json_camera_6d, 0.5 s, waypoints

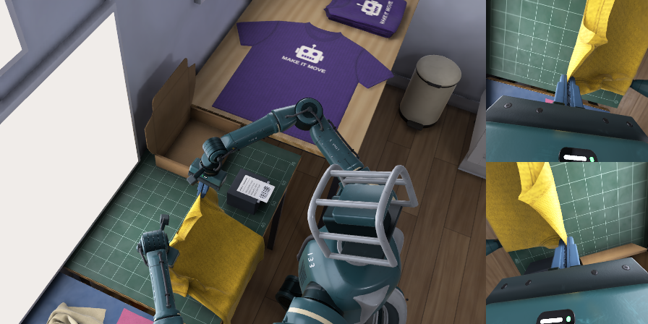R -134 101 1706, -24 66 71, -88 -45 12, 3. L -244 284 1550, -7 36 93, 91 41 -9, 3. Base. Camera 1579, 6 -61 -79
{"right": {"position": [-0.134, 0.101, 1.706], "rotation": [-0.400, 0.601, -0.692, -0.883, -0.454, 0.117], "gripper": 0.003}, "left": {"position": [-0.244, 0.284, 1.550], "rotation": [0.409, -0.842, 0.352, 0.910, 0.406, -0.087], "gripper": 0.003}, "base": [0.000, 0.000, 0.000]}

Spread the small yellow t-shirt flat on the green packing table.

{"right": {"position": [-0.160, 0.106, 1.733], "rotation": [-0.397, 0.609, -0.686, -0.880, -0.466, 0.096], "gripper": 0.000}, "left": {"position": [-0.271, 0.289, 1.578], "rotation": [0.409, -0.836, 0.366, 0.907, 0.416, -0.064], "gripper": 0.006}, "base": [0.000, 0.000, 0.000]}
